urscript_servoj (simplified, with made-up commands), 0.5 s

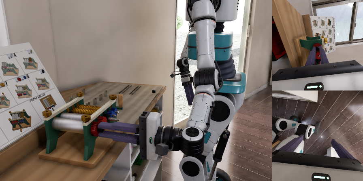R joints 55 57 -124 104 -111 40 -129, 163 -278 616, -30 15 -94, 4 -99 -17, 128. L joints -11 22 87 54 103 -86 -14, 250 685 844, 100 8 0, 0 0 100, 17. Torso joints 387. Base. Camera -107 1269 1175, 38 -88 -30, -92 -39 -2
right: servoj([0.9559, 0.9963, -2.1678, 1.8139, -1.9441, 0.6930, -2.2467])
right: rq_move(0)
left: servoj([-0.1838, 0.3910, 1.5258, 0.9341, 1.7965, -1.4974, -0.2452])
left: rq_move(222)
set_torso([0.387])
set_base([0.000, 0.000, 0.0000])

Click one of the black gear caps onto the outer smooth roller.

right: servoj([0.9565, 0.9950, -2.1676, 1.8121, -1.9396, 0.6946, -2.2496])
left: servoj([-0.1693, 0.3989, 1.5075, 0.9357, 1.7842, -1.4843, -0.2441])
left: rq_move(255)
set_base([0.000, 0.000, -0.0004])
